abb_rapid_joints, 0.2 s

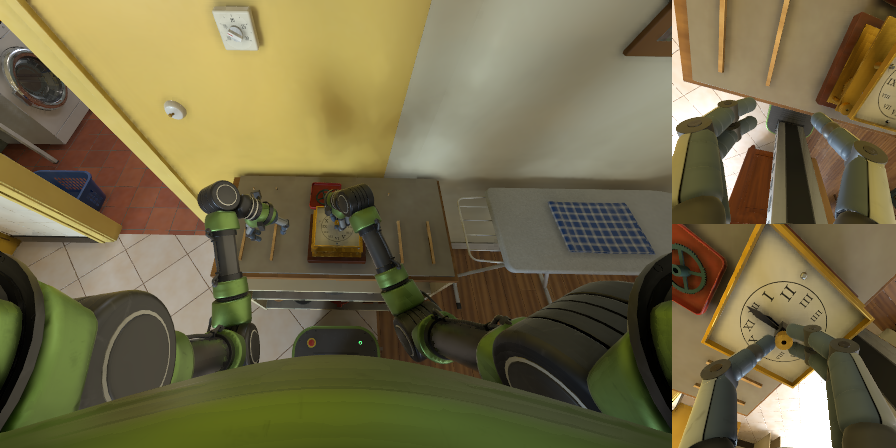R joints -25 5 100 11 -67 163, 504 -4 165, -1 0 -100, -76 -65 1, 12, tips 0 -18 145, 12 11 146, -12 11 146. L joints 10 -3 117 42 -108 106, 439 210 214, 0 0 -100, 18 -98 0, 60, tips 0 39 146, 12 -38 147, -12 -38 146. Torso joints 817. Base. Head 0 63. Camera 96 1 953, 45 0 -89, 0 -100 0
T_ROB_R: MoveAbsJ [-24.7,4.5,100.4,11.2,-66.7,163.1], vmax, fine, tool0;
T_ROB_R: g_MoveTo 11.7;
T_ROB_R: Set_thumb [0.0,-17.6,144.7];
T_ROB_R: Set_index [11.5,11.1,146.4];
T_ROB_R: Set_middle [-11.5,11.4,146.1];
T_ROB_L: MoveAbsJ [9.5,-2.5,116.6,42.4,-107.7,106.3], vmax, fine, tool0;
T_ROB_L: g_MoveTo 60.2;
T_ROB_L: Set_thumb [0.0,39.4,145.5];
T_ROB_L: Set_index [11.5,-38.2,146.6];
T_ROB_L: Set_middle [-11.5,-37.7,146.5];
Set_torso [817.1];
Set_base [0.0,0.0,0.0];
Set_head [0.0,63.0];

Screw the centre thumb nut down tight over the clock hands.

T_ROB_R: MoveAbsJ [-21.6,6.6,97.9,26.0,-74.3,138.6], vmax, fine, tool0;
T_ROB_R: g_MoveTo 17.0;
T_ROB_R: Set_thumb [0.0,-20.6,144.7];
T_ROB_R: Set_index [11.5,15.1,146.4];
T_ROB_R: Set_middle [-11.5,14.4,146.1];
T_ROB_L: Set_thumb [0.0,39.4,145.6];
T_ROB_L: Set_index [11.5,-38.1,147.0];
T_ROB_L: Set_middle [-11.5,-38.5,146.0];
Set_base [0.1,0.1,0.0];
